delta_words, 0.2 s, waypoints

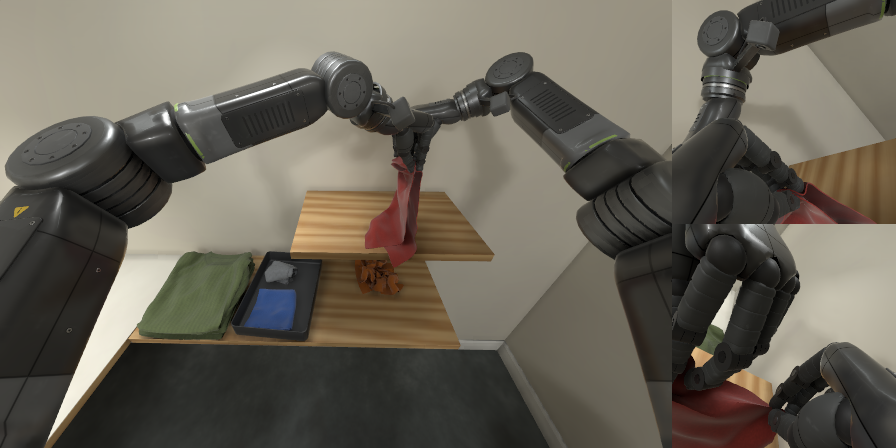R 161 174 538, -32 93 17, -89 -36 27, 0, tips 17 45 123, 21 58 126, 4 53 125, -13 49 121, -28 51 109. L 159 165 437, 31 92 23, -83 38 -41, 0, tips 14 -40 125, 24 -50 125, 4 -51 126, -12 -47 122, -27 -49 110. Base. Head 0 35. Camera 707, 0 58 81, 100 0 0

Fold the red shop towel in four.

R left 46 up 34 away 2 tipaway 3 cw 2 tipleft 3t500515493i499487495m500496498r500500500l500501500 L left 45 up 34 away 2 tipaway 0t504477491i496513495m500507497l500500500 B500501500
